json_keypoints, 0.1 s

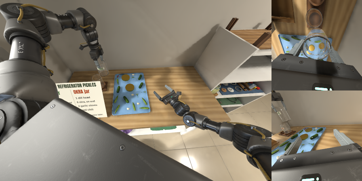R 598 42 141, 53 85 -6, 85 -53 0, 110. L 535 543 274, 0 0 -100, 93 37 0, 82. Base. Head 26 53. Camera 117 33 719, 54 26 -80, 43 -90 0
{"right": {"points": [534.6, -59.5, 147.6, 543.0, 76.5, 140.6, 653.2, 7.6, 141.2]}, "left": {"points": [535.4, 543.4, 394.0, 582.6, 562.1, 274.0, 488.2, 524.3, 274.1]}, "base": [0.0, 0.0, 0.000], "head": [0.449, 0.934]}

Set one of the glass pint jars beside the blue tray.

{"right": {"points": [534.5, -60.2, 147.6, 542.9, 75.8, 140.7, 653.2, 7.0, 141.2]}, "left": {"points": [570.8, 487.4, 398.9, 612.7, 503.8, 278.9, 529.1, 470.4, 278.9]}}
